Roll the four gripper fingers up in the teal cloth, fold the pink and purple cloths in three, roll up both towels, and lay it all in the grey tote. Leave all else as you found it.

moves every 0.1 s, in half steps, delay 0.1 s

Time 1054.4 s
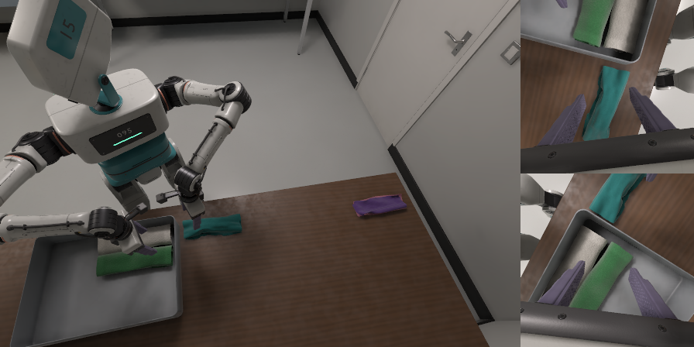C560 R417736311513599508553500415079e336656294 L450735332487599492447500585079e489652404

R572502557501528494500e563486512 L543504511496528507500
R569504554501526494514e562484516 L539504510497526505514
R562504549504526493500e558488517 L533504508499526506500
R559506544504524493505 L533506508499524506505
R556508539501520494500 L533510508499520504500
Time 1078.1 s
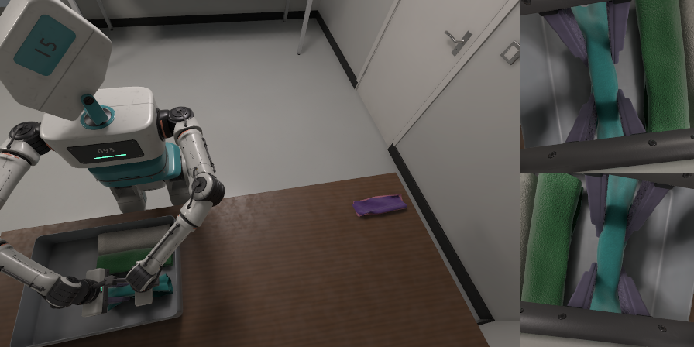C560 R395765273523597510520506402033e316680300 L411765276475597500480495598031e471674332

R493516527 L495518528
R496514524 L496514524
R496512524 L497512522
R495510519502500499500 L495510519
R495510519 L496510517
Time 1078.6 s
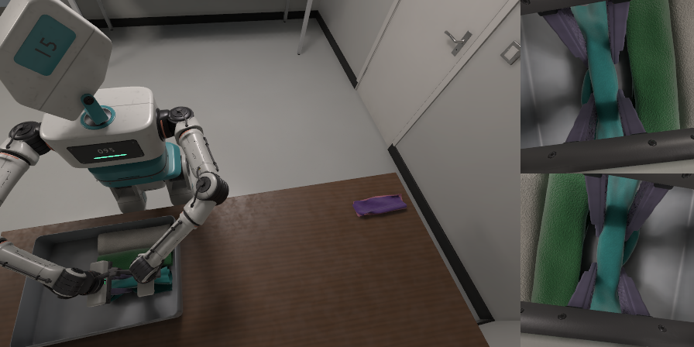C560 R394769279522597511520507402033e313681300 L410769283475597501479494598031e474675333

R496508517 L498510516
R496510517 L498510516502500500500
R496510516 L498512516
R496512516 L497512514
L498512510
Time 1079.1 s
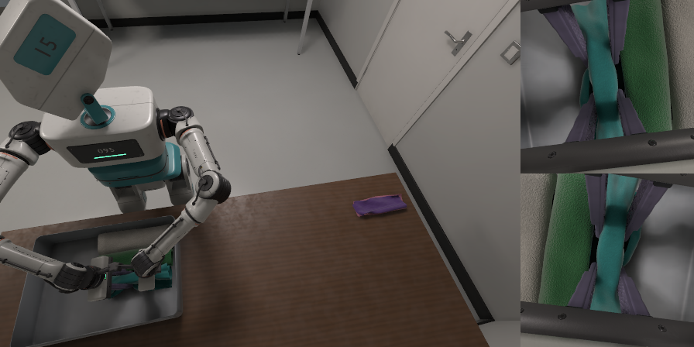C560 R393770283523597511520506402033e311681300 L409770286474597500479494598031e475674334

hold
hold
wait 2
R499508506500502502500 L500508502499504498500e496494499
R499506506496506501500 L500506500495508497500e496492499
R499504506494508500500e498480501 L500502498493510496500
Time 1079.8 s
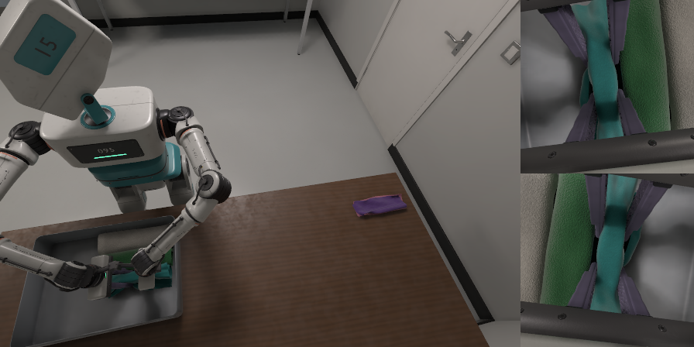C560 R393770283523597509518505402033e310680301 L409770286475597499481496598031e475673334

R499500504494508500500 L500500498492508498500
R499500504496506501500 L500500498494506499500
L500500500498502500500
hold
hold
